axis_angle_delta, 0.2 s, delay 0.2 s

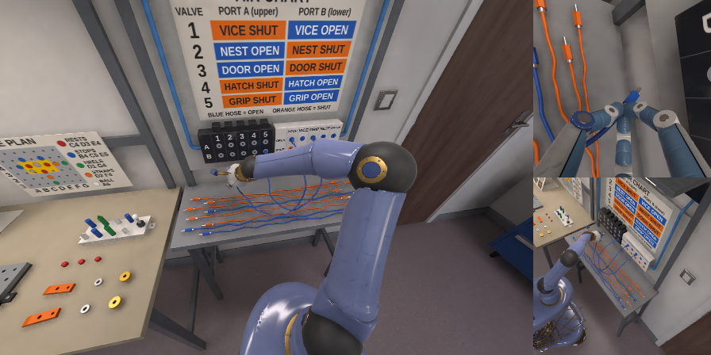R 603 184 117, 65 32 -69, 70 -61 37, 1, tips 0 -6 148, 6 6 147, -8 7 148. Base. Head -10 41. Camera 23 136 617, 74 -13 -66, -18 -98 0

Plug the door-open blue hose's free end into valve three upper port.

position: -3.3 -2.8 8.0; rotation: 0.02 -0.12 -0.99 13.3; gripper: 0.0; thumb: 0.0 1.4 -0.8; index: 0.0 -0.2 0.0; middle: 1.5 -1.1 -1.0
base: 0.0 0.0 0.0
